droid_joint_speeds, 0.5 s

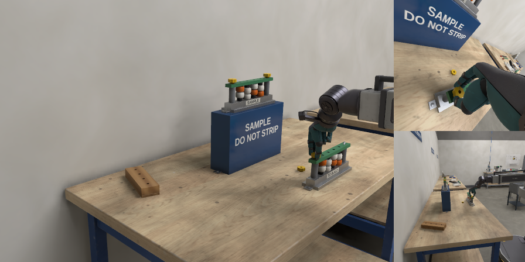R joints 2 87 44 -25 -58 46, 669 -75 117, 1 0 -100, 77 -64 0, 19, tips 10 31 121, 23 62 122, 8 68 123, -8 28 66, -17 31 58. Torso joints 697. Base. Camera -79 921 526, 79 -55 -27, -58 -82 0

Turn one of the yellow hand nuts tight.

[-0.15, 0.02, 0.196, -0.30, -1.23, 1.83, 0.97, 0.004, 0.001, -0.001, 0.000, 0.002, 0.002, -0.001, -0.002, -0.001, 0.000, 0.001, -0.003, 0.000, 0.000, 0.000, 0.000, 0.000, 0.000, 0.000]
